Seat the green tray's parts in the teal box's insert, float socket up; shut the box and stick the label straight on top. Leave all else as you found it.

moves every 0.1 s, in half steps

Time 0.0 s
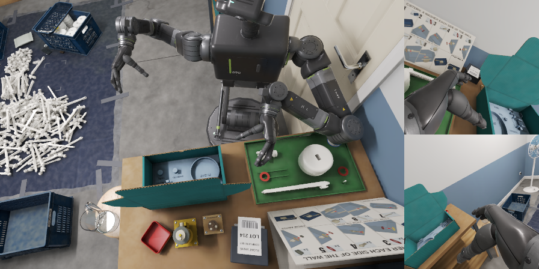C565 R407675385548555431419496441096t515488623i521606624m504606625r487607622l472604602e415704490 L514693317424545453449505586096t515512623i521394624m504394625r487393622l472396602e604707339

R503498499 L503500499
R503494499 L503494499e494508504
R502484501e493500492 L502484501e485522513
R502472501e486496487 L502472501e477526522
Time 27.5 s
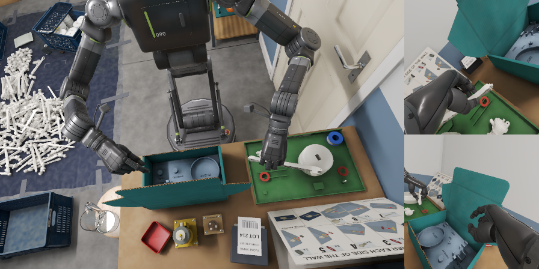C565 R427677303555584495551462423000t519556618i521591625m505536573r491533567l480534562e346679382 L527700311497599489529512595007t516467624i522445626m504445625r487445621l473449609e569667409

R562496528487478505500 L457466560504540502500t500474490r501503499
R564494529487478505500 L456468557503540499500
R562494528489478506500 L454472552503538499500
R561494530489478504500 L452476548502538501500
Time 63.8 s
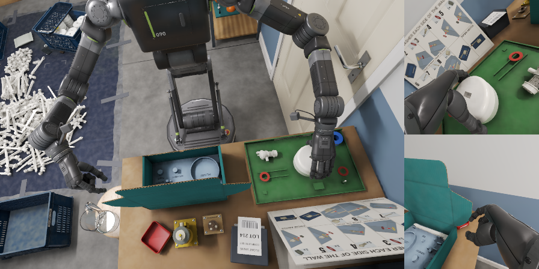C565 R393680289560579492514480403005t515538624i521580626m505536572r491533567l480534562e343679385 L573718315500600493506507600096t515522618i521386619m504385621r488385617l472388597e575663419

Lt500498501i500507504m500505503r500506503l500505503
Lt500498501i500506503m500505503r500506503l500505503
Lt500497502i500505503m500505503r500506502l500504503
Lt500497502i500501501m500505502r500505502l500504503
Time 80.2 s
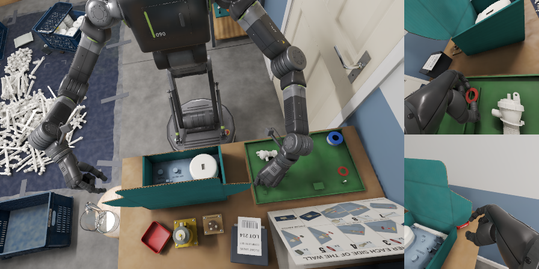C565 R393680289560579492513480403005t515538624i521580626m505536572r491533567l480534562e343679386 L531731302500600500575499567020t517478606i517430607m506456569r490459561l479460555e554672392

L501484503
L498470504
L492458503
L482454505
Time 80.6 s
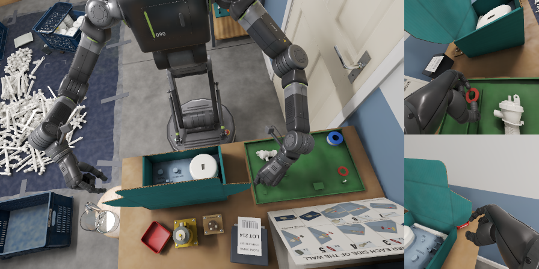C565 R393680289560579492514480403005t515538624i521580626m505536572r491533567l480534562e343679386 L531727302501600500575499567020t517478606i517431608m506456569r490459561l479460555e556670393

L464442506
L444434507
L427426511
L416428515
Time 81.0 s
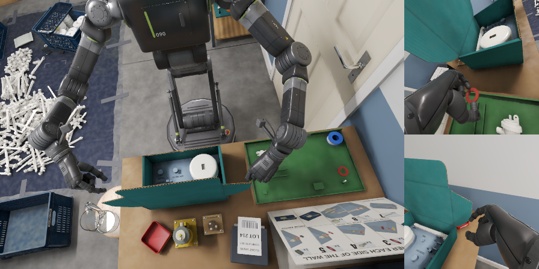C565 R393680289560579492514480403005t515538624i521580626m505536572r491533567l480534562e343679386 L521714304501600500575499567020t517478606i517431608m506456569r490459561l479460555e558668393

L406432512
L400446512t499498500i500504499m500500499
L397462510i501504499l500500499
L390474509m500500498r500499499e465498466
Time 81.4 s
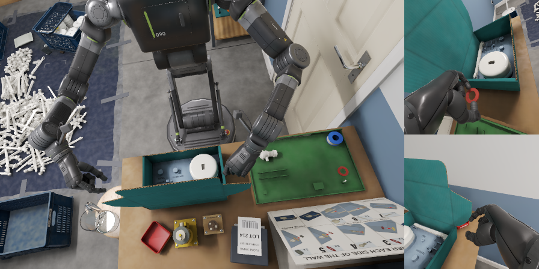C565 R393680289560579492513480403005t515538624i521580626m505536572r491533567l480534562e343679386 L501703306501600500575499567019t516478607i517431608m506456568r490459560l479460555e554667388

L387486507t500497499e458502463
L383494506r500499499l500499499e449506461
L382502508r500500499
L384508508m500500499
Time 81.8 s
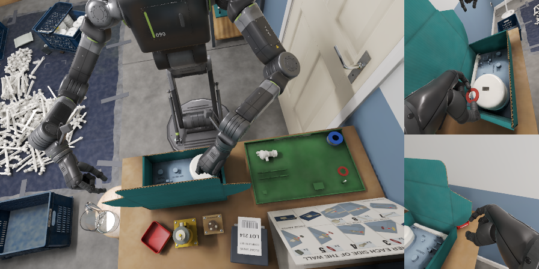C565 R393680289560579492513480403005t515538624i521580626m505536572r491533567l480534562e343680386 L477702307501600501575499567019t516478607i517431608m506456567r490458559l478459554e544668381

L389520511r500500499
L393532513i500505498
L398544512
L406554514t500497498m500499499r500500499l500500499
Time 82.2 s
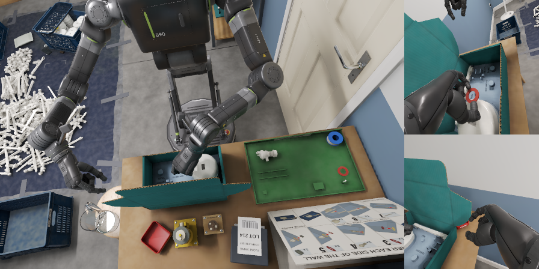C565 R392680289560579492513480403005t515538624i521580626m505536572r491533567l480534562e343680386 L455708309501600501575499567019t517478607i517431608m506456566r490458559l478459553e531672376

L422560513
L443560509
L469558506
L489552504
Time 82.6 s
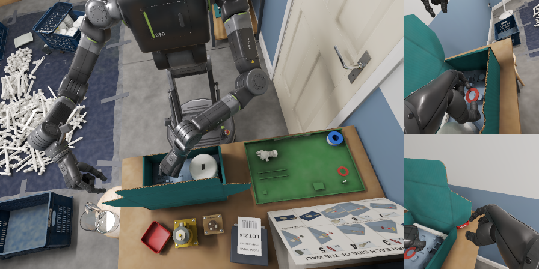C565 R392680289560579492513480403005t515538624i521580626m505536572r491533567l480534562e343680386 L442721310501600501575499567020t517478607i517431608m506455565r490458558l478459553e520677376

L500534504
hold
hold
hold
L502500501499500502500
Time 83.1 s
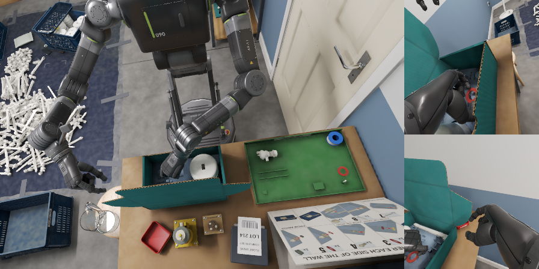C565 R392680289560579492513480403005t515538624i521580626m505536572r491533567l480534562e343680385 L442725311501600500575499567020t517478607i517431608m506455565r490458558l478459552e520679377

L504504502499500506500
L505508502498500508500
L505510502498500508500
L504508502499500506500
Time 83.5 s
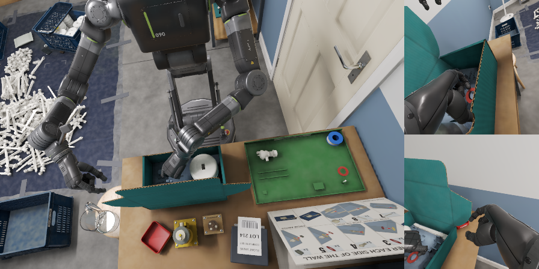C565 R392680289560579492513480403005t515538624i521580626m505536572r491533567l480534562e343680385 L442727311496600500575503567020t517478607i517431608m506455565r490458558l478459552e521681379

L504508502
L502508501
L502510501
L501510503
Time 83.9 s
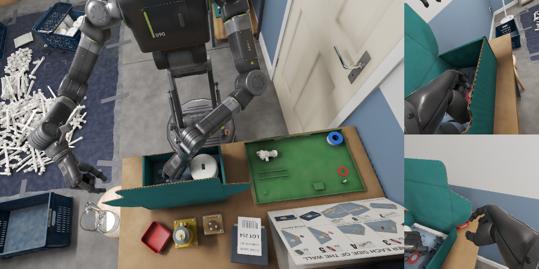C565 R392680289560579492513480403005t515538624i521580626m505536572r491533567l480534562e343680385 L443729310495600500574504567020t517477607i517430608m506455565r490458558l478459552e521682379

L501510503
L501508503
L501508503
L501506503
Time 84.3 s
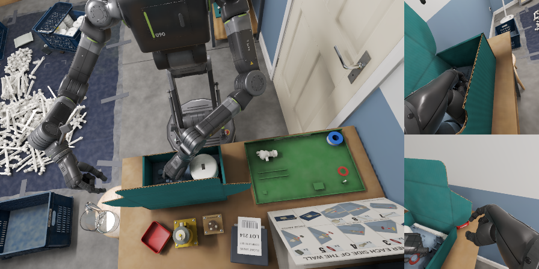C565 R392680289560579492513480403005t515538624i521580626m505536572r491533567l480534562e343680385 L442731311495600500575504567020t517477607i517430608m506455565r490458558l478459552e520682380

hold
L504500502
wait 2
Lt499499499i500503499
Lt499500500i500501500
Lt500501500i500499500
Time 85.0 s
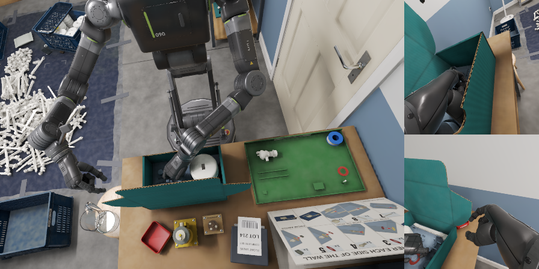C565 R392680289560579492513480403005t515538624i521580626m505536572r491533567l480534562e343680385 L443732311495600500575504567020t517477606i517430608m506455565r490458558l478459552e520682380

Lt500502500i500498500
Lt500503500i500497500
Lt499504501i499496500
L501498503t498508502i499494500m500501503r500500502l500501502
Lt498508502m500501505l501501504
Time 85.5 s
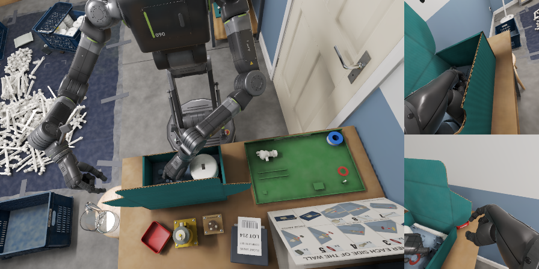C565 R392680289560579492513480403005t515538624i521580626m505536572r491533567l480534562e343680385 L443732310495600500574504567025t516481606i516426608m506455565r490458558l478459553e520682380

Lt498508501m500501507r500501506l500501503
Lm500500506l500500503
Lt500505500m500500504r500501505l500500502
Lr500500502
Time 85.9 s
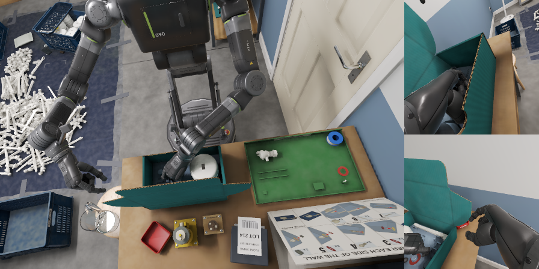C565 R392680289560579492513480403005t515538624i521580626m505536572r491533567l480534562e343680385 L442731310495600500575504567031t514485608i516423608m506456573r490459564l478460557e520682380

L504490502t501503500m500500501r500500502l500500502
L505466502
L511434501499498502500t501500499l501500501e521476488
L523410497499496502500t501497499l501501501
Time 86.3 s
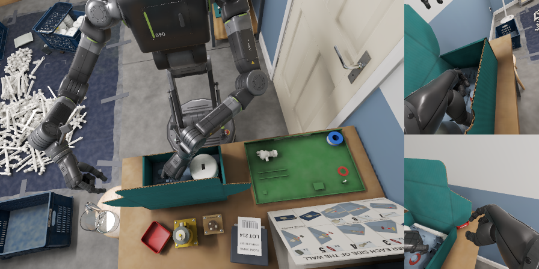C565 R393680289560579492514480403005t515538624i521580626m505536572r491533567l480534562e343680385 L443726310495600500574504567033t515488608i516423608m506456574r490459566l478460559e522680379

L539402496500492500500t501496499
L552404493500488500500
L565416492502484501500
L578436494502482501500
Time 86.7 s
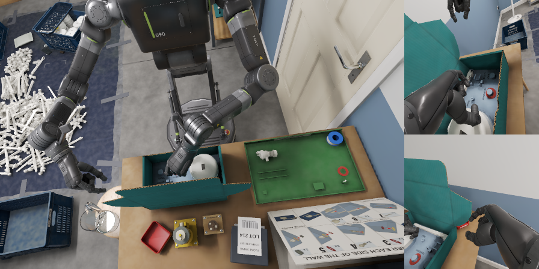C565 R392680289560579492514480403005t515538624i521580626m505536572r491533567l480534562e343680386 L453707309495600499569504573029t516484607i516423608m506456574r490459566l479461559e531674377

L595458495501480498500
L610480495501476498500
L616494496501474498500
L618498497503472499500
